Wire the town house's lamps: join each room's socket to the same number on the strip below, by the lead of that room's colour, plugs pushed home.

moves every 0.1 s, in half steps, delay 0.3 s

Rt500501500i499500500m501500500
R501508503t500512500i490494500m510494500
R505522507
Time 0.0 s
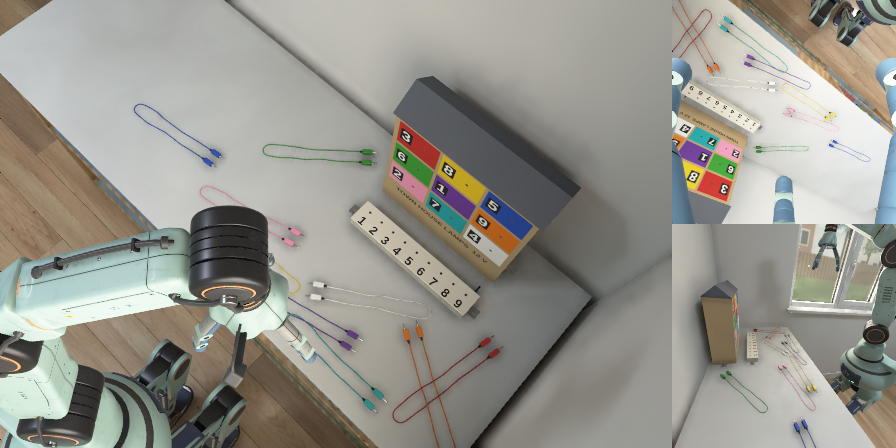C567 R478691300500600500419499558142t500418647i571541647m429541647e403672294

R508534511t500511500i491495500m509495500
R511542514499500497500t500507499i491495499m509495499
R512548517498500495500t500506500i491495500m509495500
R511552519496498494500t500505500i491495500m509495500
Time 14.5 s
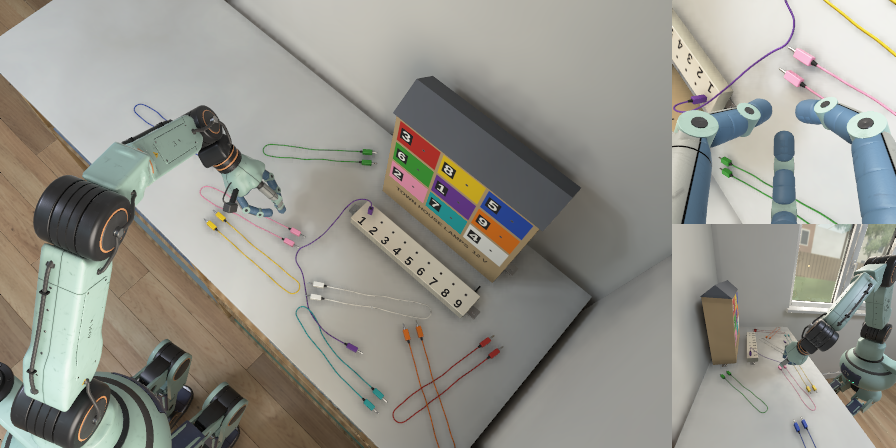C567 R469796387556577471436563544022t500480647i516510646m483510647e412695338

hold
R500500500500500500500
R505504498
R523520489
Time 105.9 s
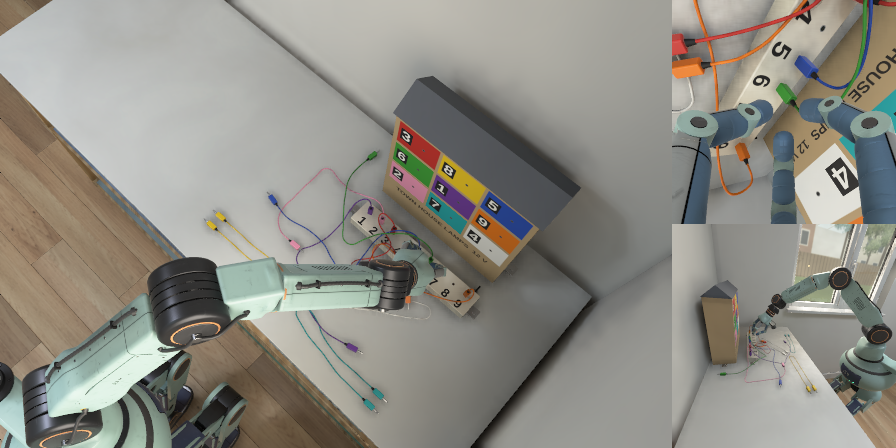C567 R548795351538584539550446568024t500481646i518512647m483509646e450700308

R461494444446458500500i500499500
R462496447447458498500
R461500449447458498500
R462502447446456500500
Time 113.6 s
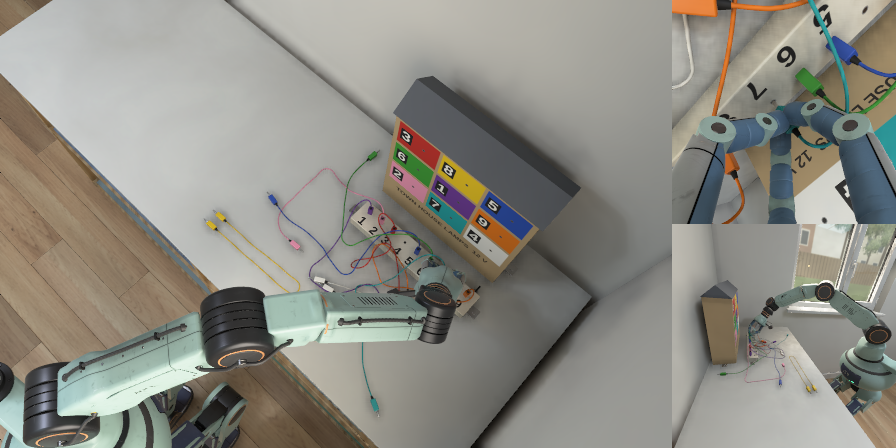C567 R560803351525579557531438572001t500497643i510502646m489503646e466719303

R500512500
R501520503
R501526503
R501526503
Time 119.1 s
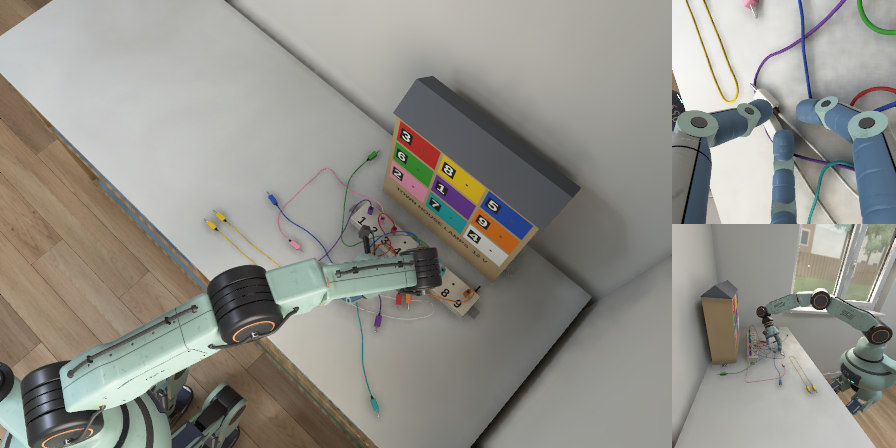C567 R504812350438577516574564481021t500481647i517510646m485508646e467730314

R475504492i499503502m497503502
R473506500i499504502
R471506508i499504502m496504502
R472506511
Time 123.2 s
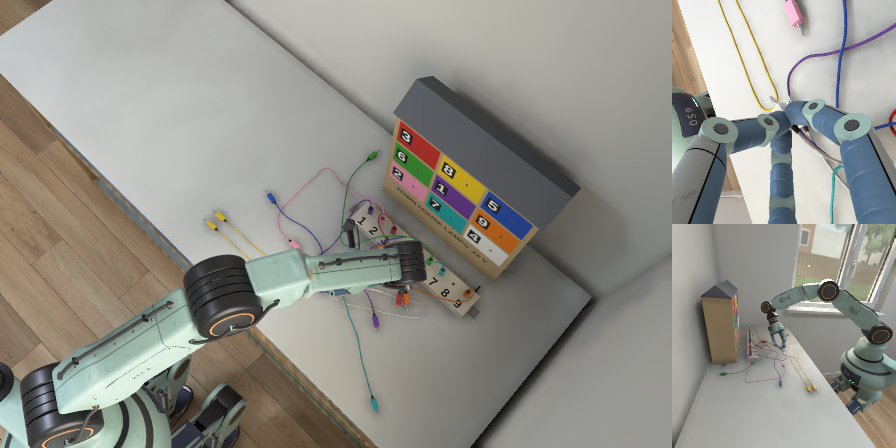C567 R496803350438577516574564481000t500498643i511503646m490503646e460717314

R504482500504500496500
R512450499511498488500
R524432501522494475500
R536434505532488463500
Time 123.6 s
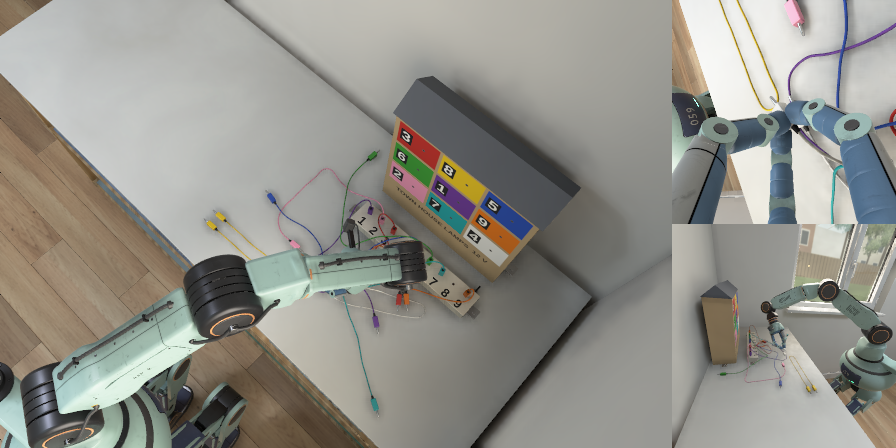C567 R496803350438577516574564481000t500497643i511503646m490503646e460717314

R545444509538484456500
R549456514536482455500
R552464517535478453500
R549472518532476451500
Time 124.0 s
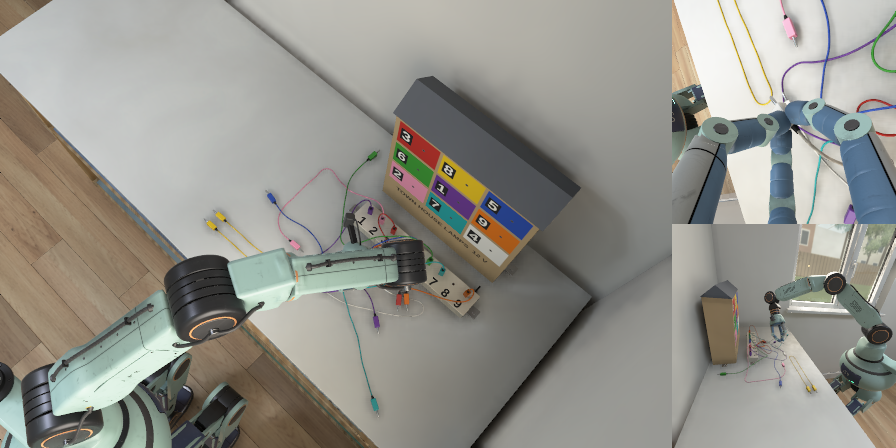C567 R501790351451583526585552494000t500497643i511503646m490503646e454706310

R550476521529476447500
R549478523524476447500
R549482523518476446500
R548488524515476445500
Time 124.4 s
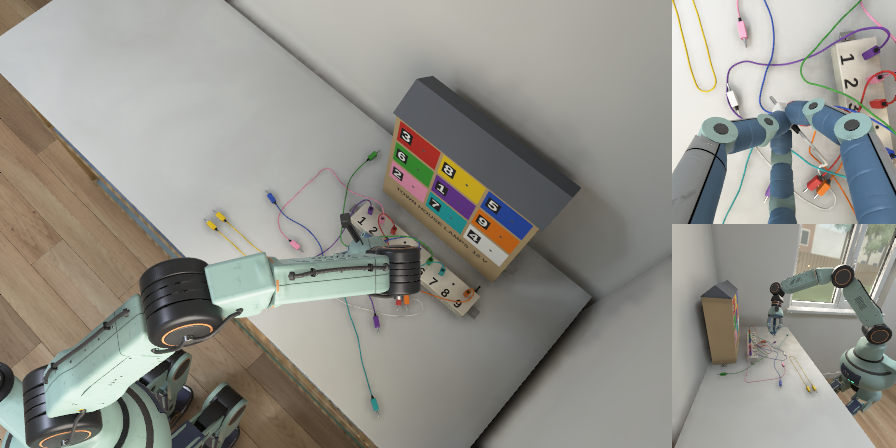C567 R513782355476587543597517518000t500497643i511503646m490503646e448698307

R553490529511474443500
R554496532506474445500
R554510532500476446500
R554524534497476445500
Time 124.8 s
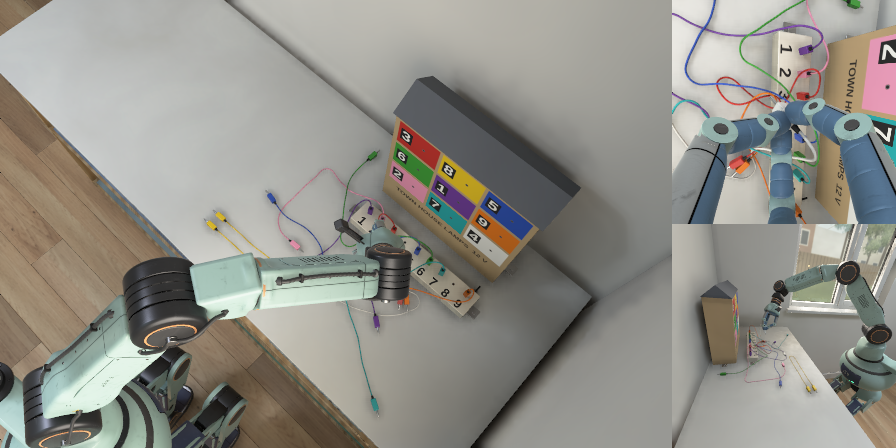C567 R525778360502584554590474536000t500497643i511503646m490503646e444694306

R542550528491478451500
R523576516484480461500
R510584507482486473500
R502580501486492488500
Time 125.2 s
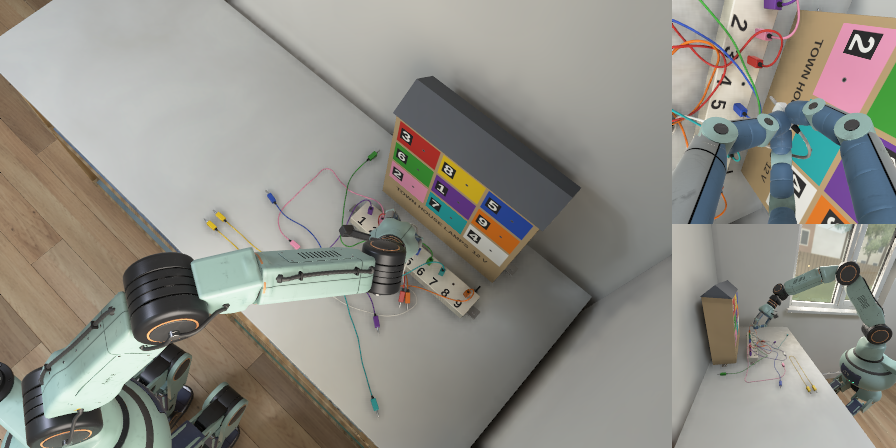C567 R538780367525578558563442551000t500497643i511503646m490503646e445696308

R498556499
R498524499
R498504499500500500500
hold
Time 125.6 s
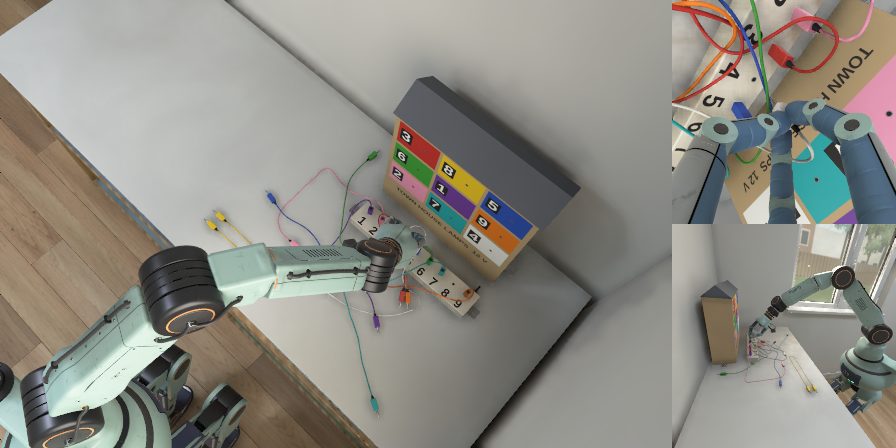C567 R541796369535578552544437564000t500497643i511503646m490503646e449701312

hold
R503492504
R504478506501500498500
R504480509
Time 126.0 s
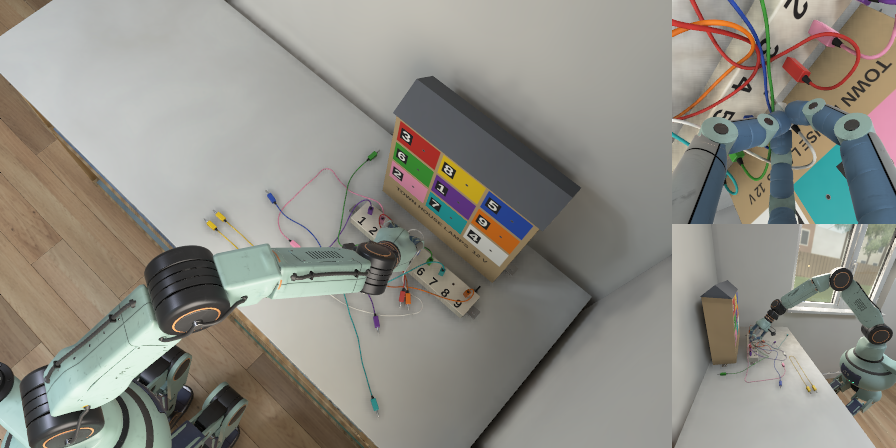C567 R541800369535578552544438565000t500497643i511503646m490503646e450703313

R504494511
R504512509
R503526504
R500524500
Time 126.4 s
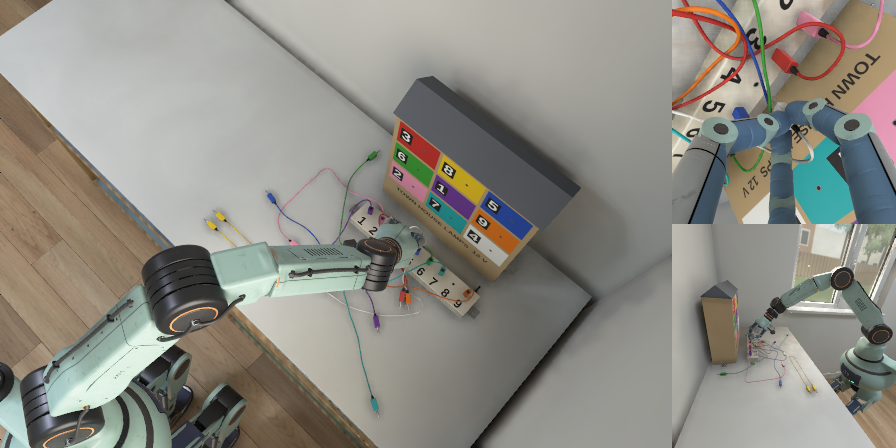C567 R541796370535578552543437564000t500497643i511503646m490503646e449702313

R500514500
R492506494
R482502482
R476500472
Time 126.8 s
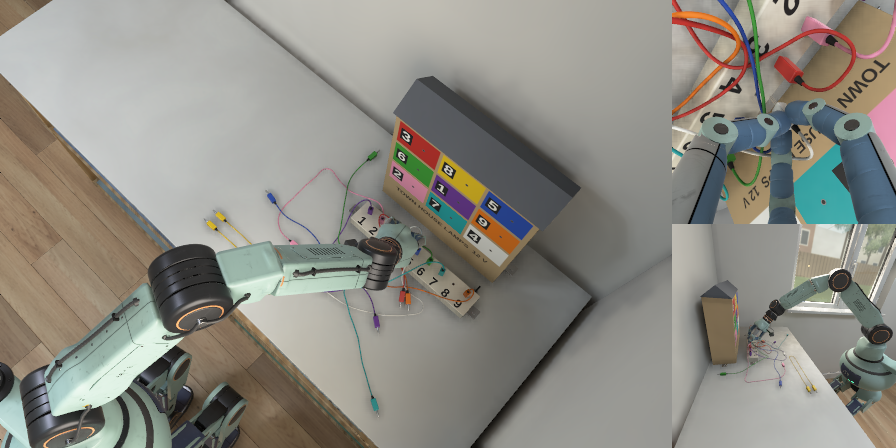C567 R542800371535578552544437564000t500497643i511503646m490503646e451704314

R474500471
R472500470
R472500470
R480488478
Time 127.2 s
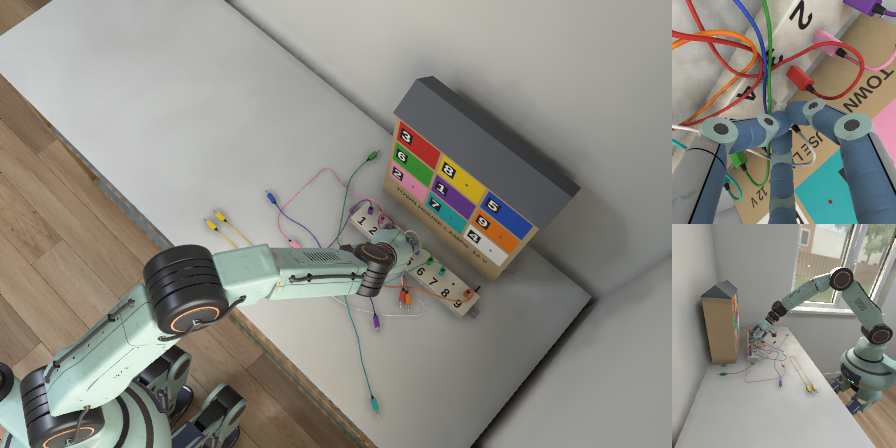C567 R539801368535578552543437564000t500498643i511503646m490503646e449702312

R491468491
R506464505
R521472520
R531486527
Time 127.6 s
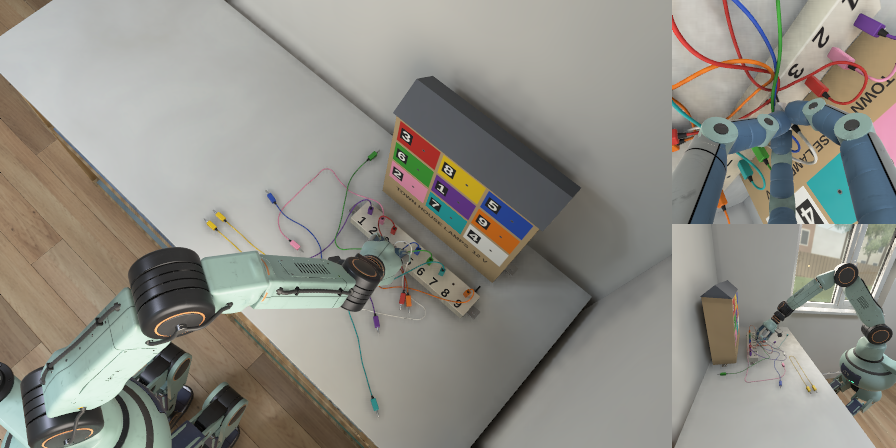C567 R533800362536577552543437564000t500498643i511503646m490503646e445697310

R533498528
R527510522
R515518514
R505522507
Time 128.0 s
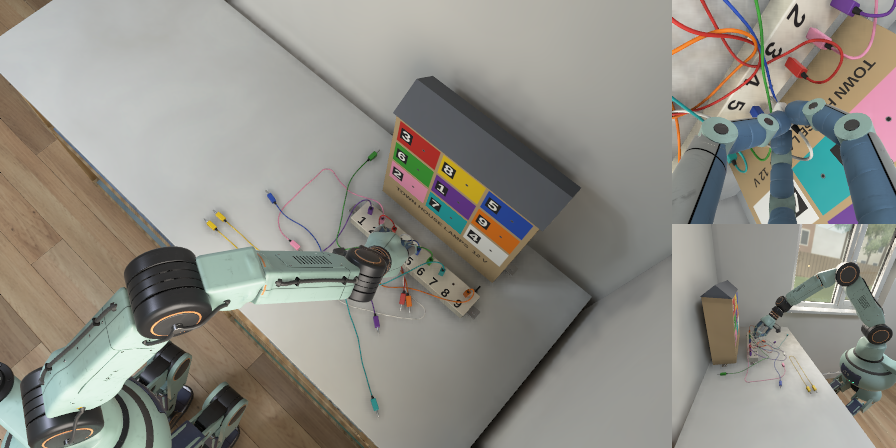C567 R537794365535578552544437564000t500498643i511503646m490503646e445697310

R501522503
R500518500
hold
hold
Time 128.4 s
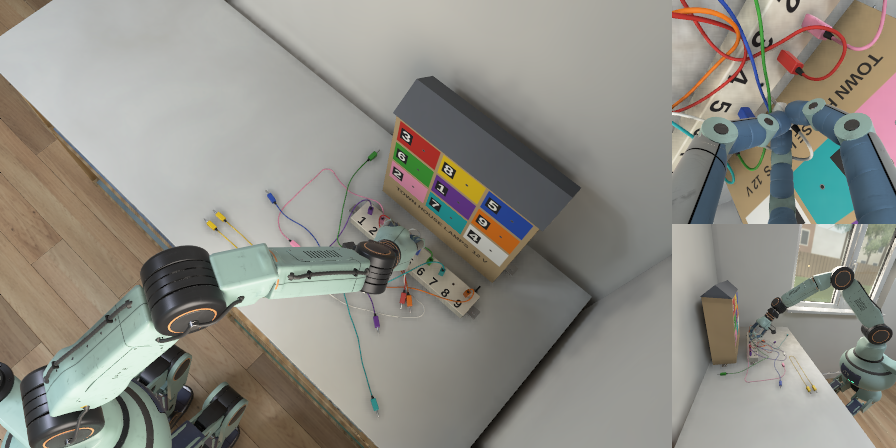C567 R541797369535578552544437564000t500498643i511503646m490503646e449702312

R500498500
R503490504
R504482509
R505488512
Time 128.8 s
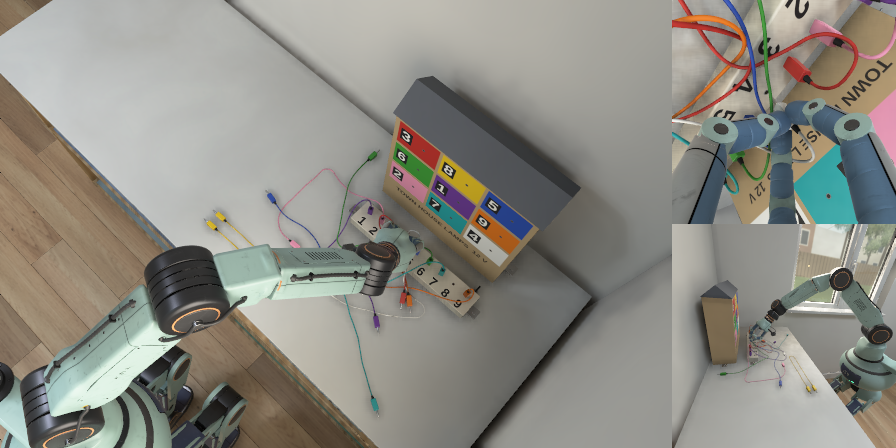C567 R541800369535578552544437564000t500498643i511503646m490503646e450702313

R505502512
R504516506
R501520503
R500516500
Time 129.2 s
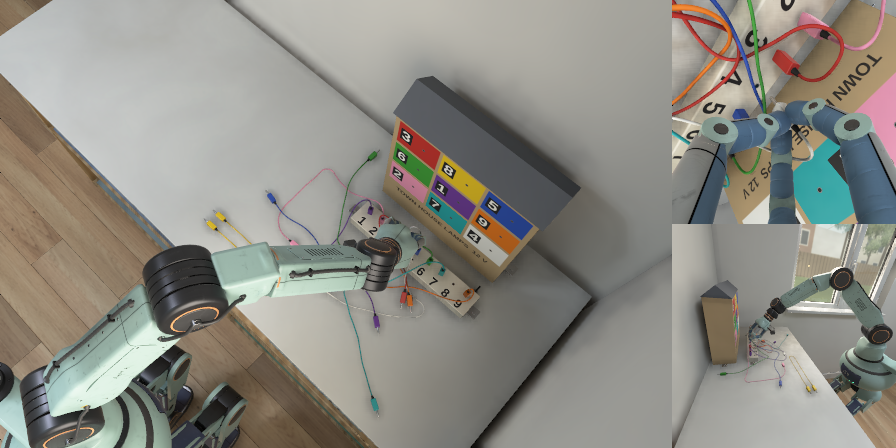C567 R541797370535578552544437564000t500498643i511503646m490503646e449702313

R499508497
R490502488
R480500478
R472500470
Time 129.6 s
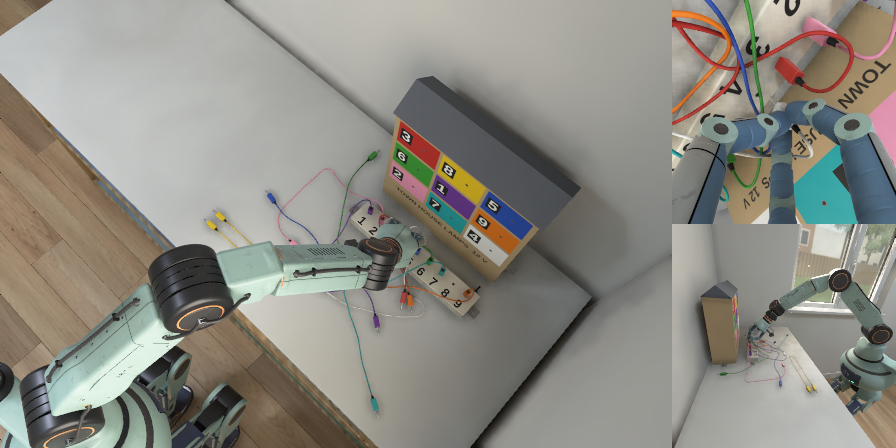C567 R542800371535578552544437564000t500498643i511503646m490503646e451704314

R471500469
R472502470
R475498474
R484484483
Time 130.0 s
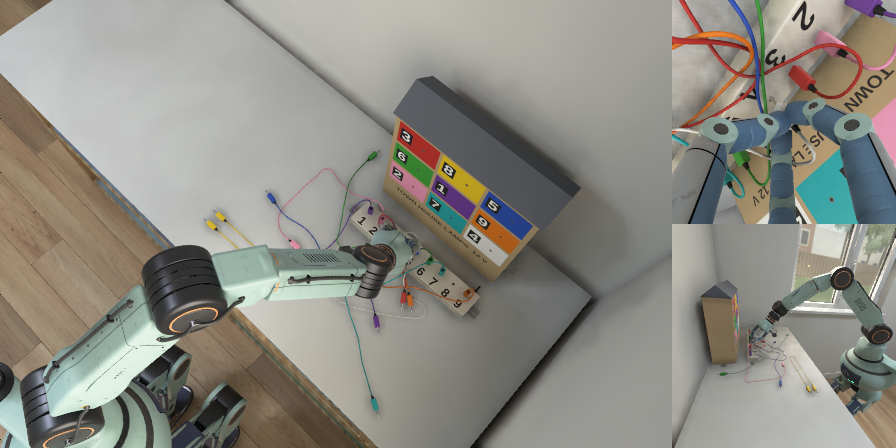C567 R538801367535578552543437564000t500498643i511503646m490503646e448701312

R496472496
R512476511
R527482522
R532492530
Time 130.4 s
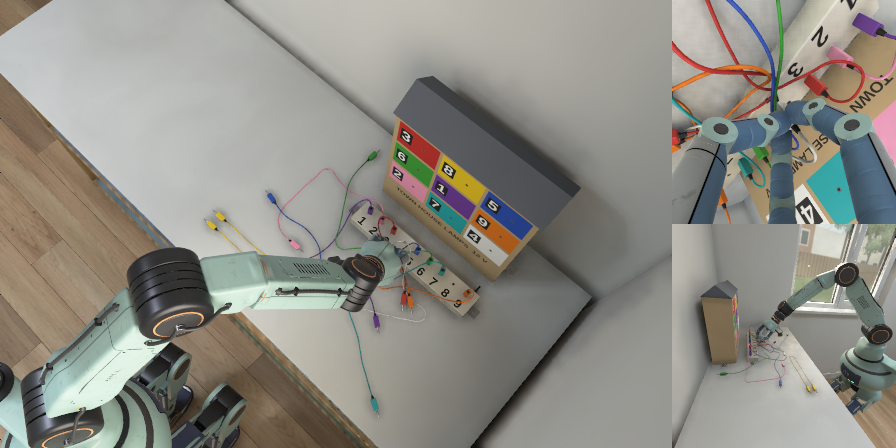C567 R533799362536578552543437564000t500498643i511503646m490503646e445696310

R531502527
R521510520
R512514511
R504516504503500499500
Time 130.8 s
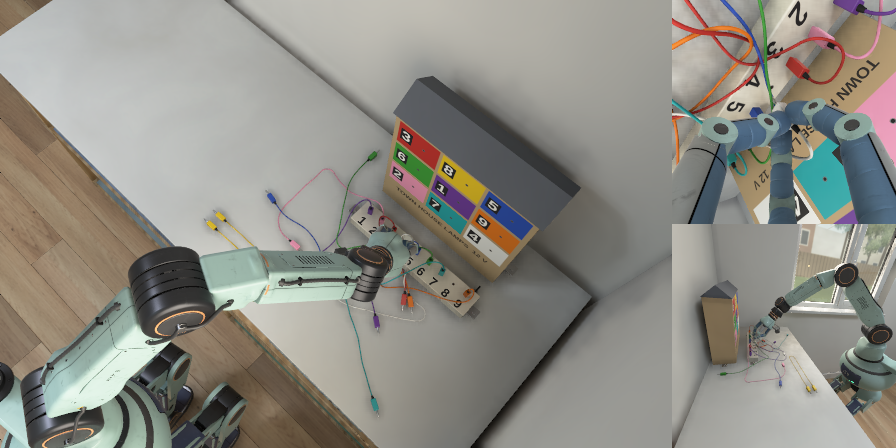C567 R538795366535578552544437564000t500498643i511503646m490503646e446698311

R502516501
R500510500
hold
hold
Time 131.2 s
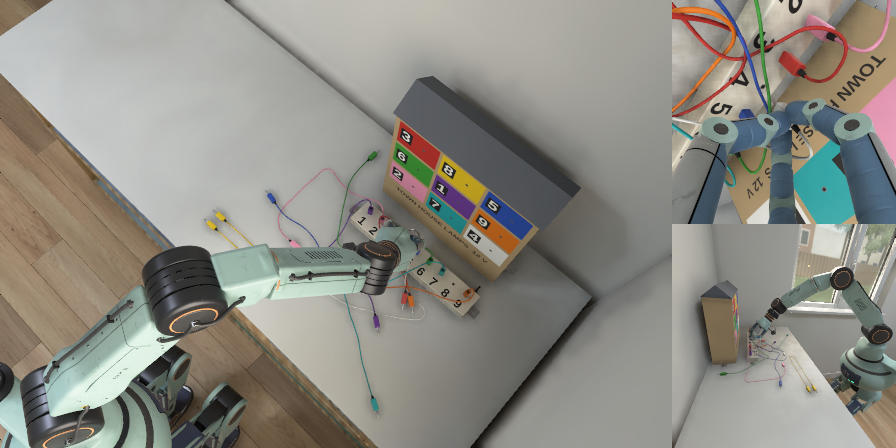C567 R541798369535577553544437564000t500498643i511503646m490503646e449702312

hold
R498502499497500501500
R498504499496500503500
R500506500
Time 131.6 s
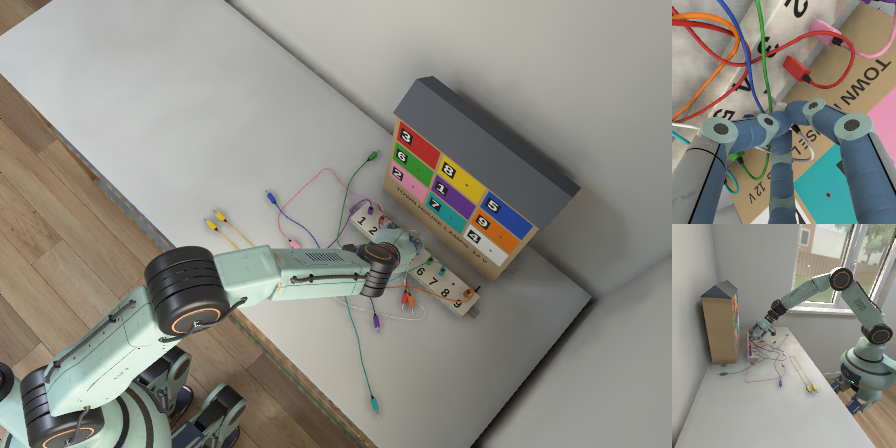C567 R541799369535577553543436564000t500498643i511503646m490503646e450702312

R502510501
R502514501
R502516501
R500510500
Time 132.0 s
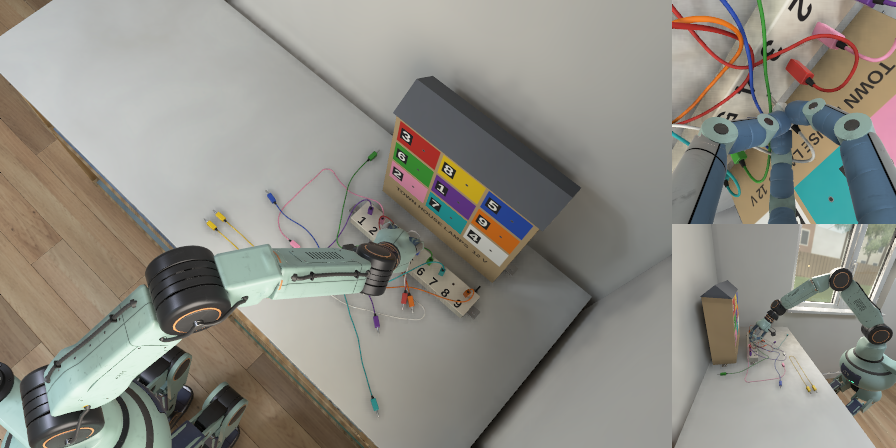C567 R541801369534578552544438565000t500498643i511503646m490503646e450703313

hold
hold
R500512500
R502518501
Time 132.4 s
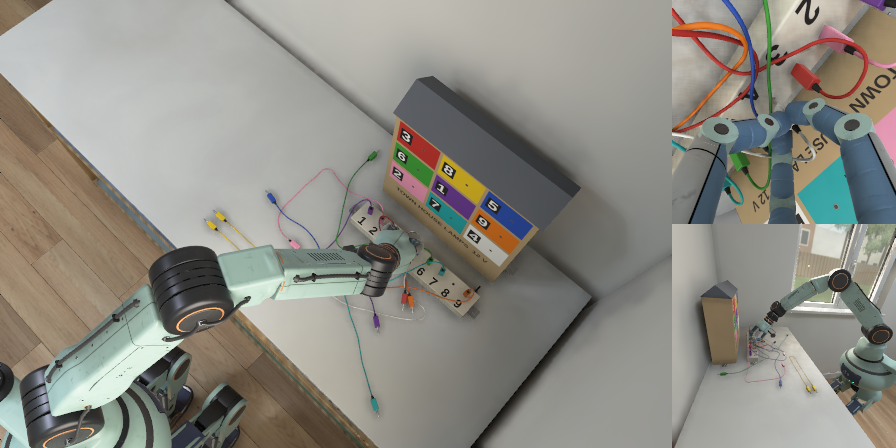C567 R541802369535578552544438565000t500498643i511503646m490503646e451704313

R502522501
R502524501
R501524503
hold
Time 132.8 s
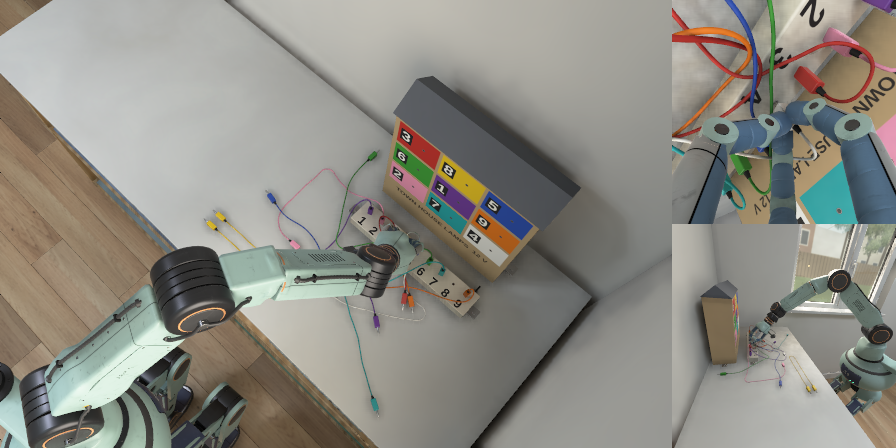C567 R541804369535578552544438565000t500498642i511504646m490504646e451705313

R502512501
R500504500
hold
hold
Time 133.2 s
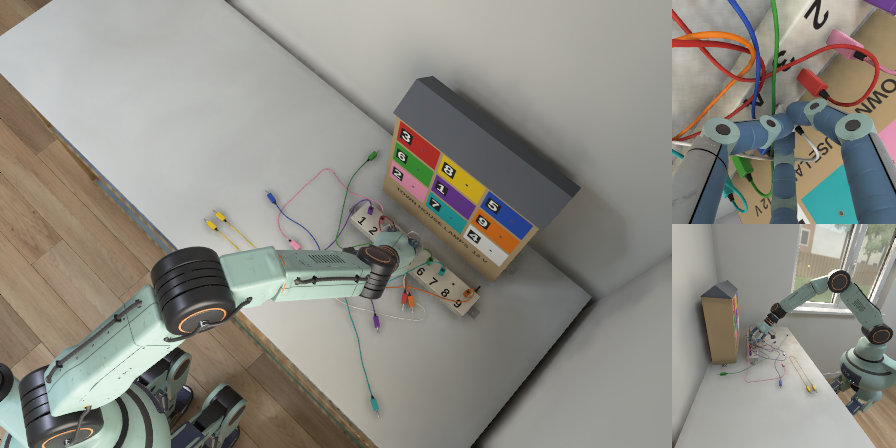C567 R541805369535578552544437565000t500500642i511504646m491506646e452705313

hold
R500504500
R500502500t500503498i482493489m517490489
R500500500t500492502i493499496m505497496
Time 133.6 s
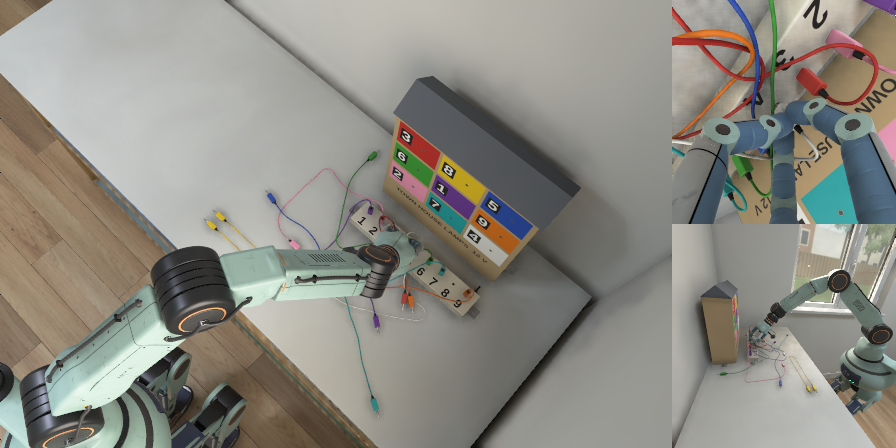C567 R541804369535578552544438565000t500500642i512503646m491505646e451705313

R499498502498500504500t500483504i503505500m495503500
R501496503489498508500t500482504i505507500m493505500
R503492504479498514500i505508501m493506501
R504490504473500518500t500495501m493505501
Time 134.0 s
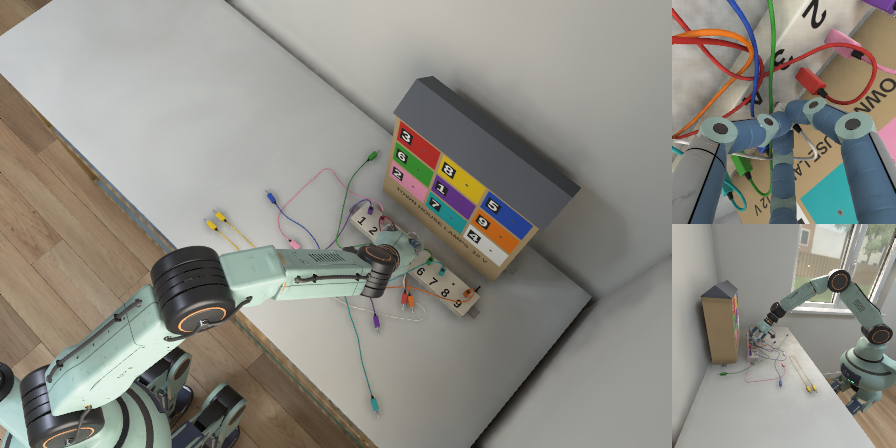C567 R541804369534579551544438565002t500496643i512503646m490505646e451705313

R504492504472500520500i501501500
R504492504471500517500m496503501
R504494504471500517500m497502501
R504494504473500518500
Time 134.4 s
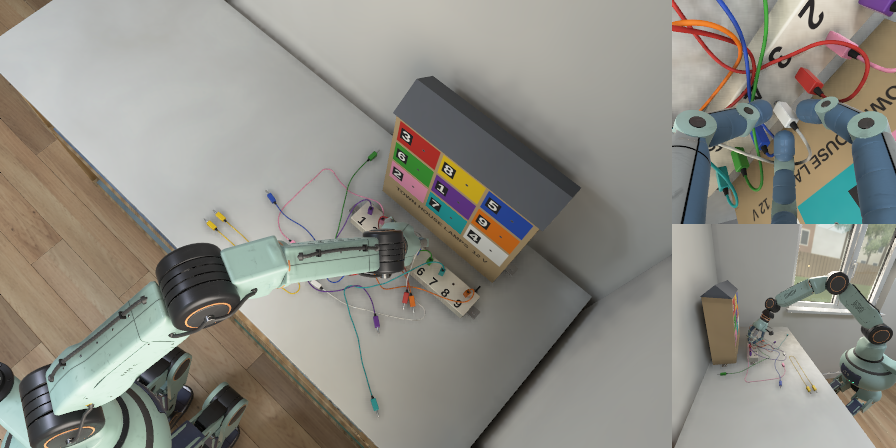C567 R541803369525589539549454574023t500481646i517510647m484510646e452707315

R504494504474502516500
R502496501484502510500m499500501
Rm500499500
Rm500499500
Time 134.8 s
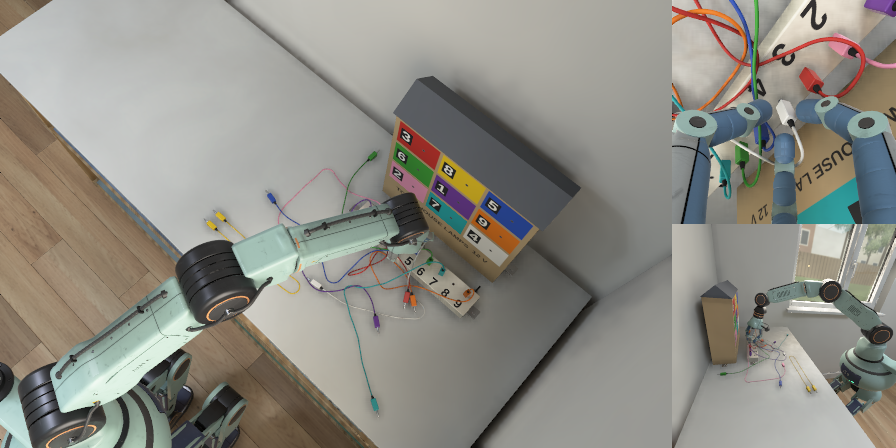C567 R542801370512597519554477581024t500481646i517510646m481511647e457717320

Rm501498500
hold
Rt500504500i496498500m504497500
R501498503m505497499
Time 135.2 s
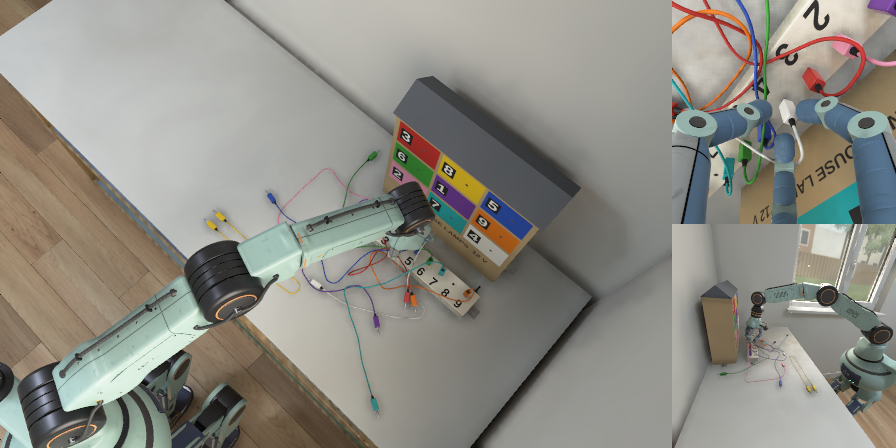C567 R541801370509598515555483582024t500481646i517510646m482511647e459722322

R500496504t500504500i496498500m505497499
Rt500504500i496497500m505497500
R501498503t500504500i496497500m504498500
Rt500504500i496497500m504498500
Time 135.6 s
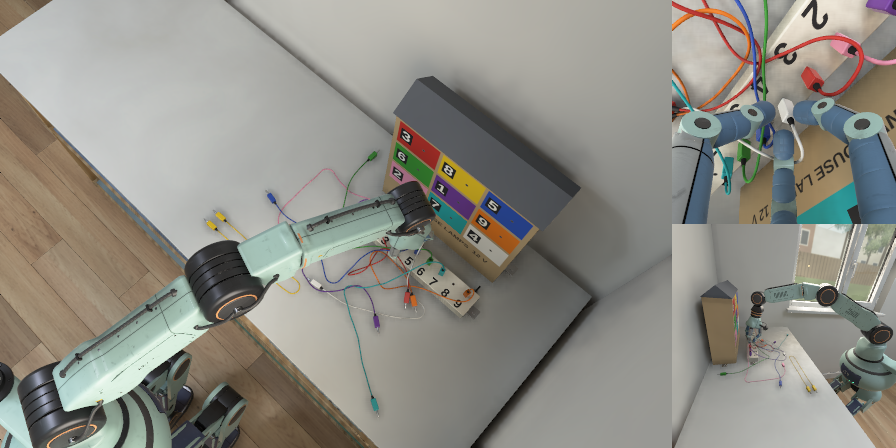C567 R542801370509598515555483582017t500484646i514508647m485508647e459722322

Rt500504500i496498500m505497500
R499500497t500504500i495498500
Rt500504500i495498500m505497500
R499506497t500505500i499500499m500500499
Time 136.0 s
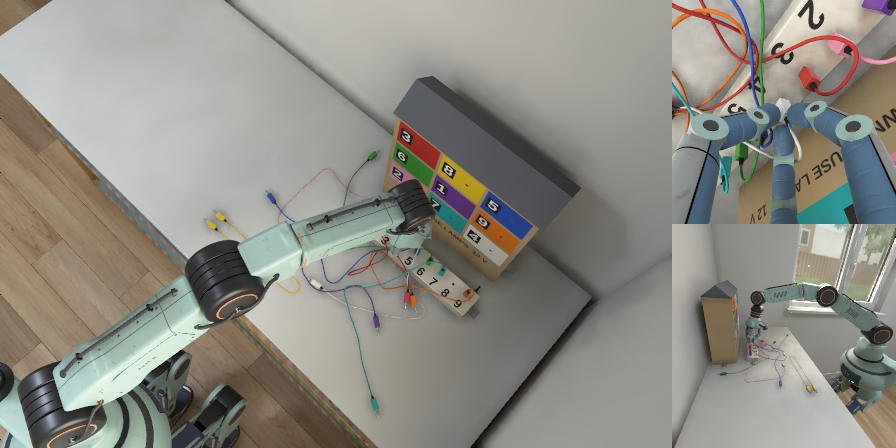C567 R542800371509598515555483582007t500488646i510505647m490506647e459723322

R499516497t500505500i500500499
R498522499t500505500
R498524499t500503498i494496497m506497497
R500524500t500504497i491494496m509494496
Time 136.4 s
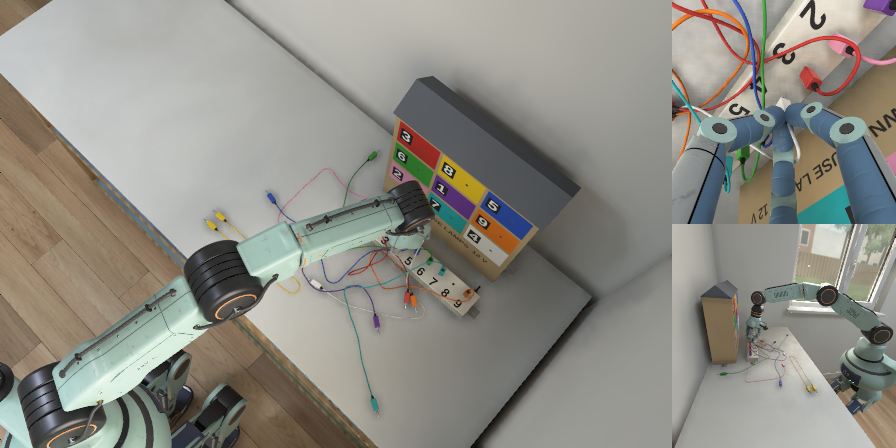C567 R541800370510598515554482582002t500493647i509505647m491505647e459722322

R502524501
R500524500
Rm509495496
hold
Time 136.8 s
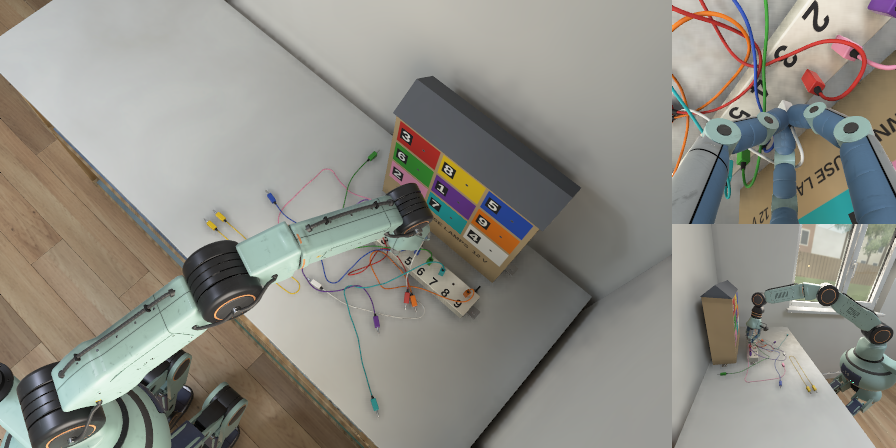C567 R541802370510598515554482582001t500496646i509505647m491506647e459722322

hold
R500512500t500502499i492496496m508496496
R500504500t500496500i497499498m502499498
R500496500t500489501i504503499m496503499
R500490500t500486501i507505500m493505500
R500490500i508505500m492505500
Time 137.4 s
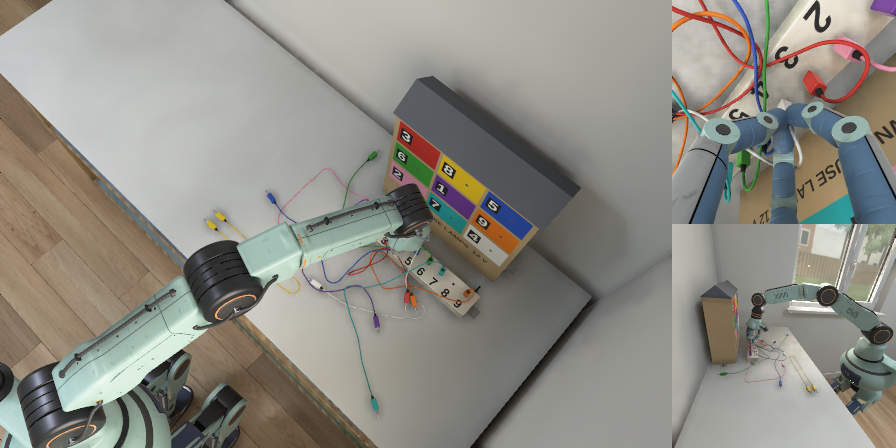C567 R541802370510598515554482582001t500495646i509505647m491505647e459722322

Rm493504501
Ri503501500m495503501
Ri501500500
hold
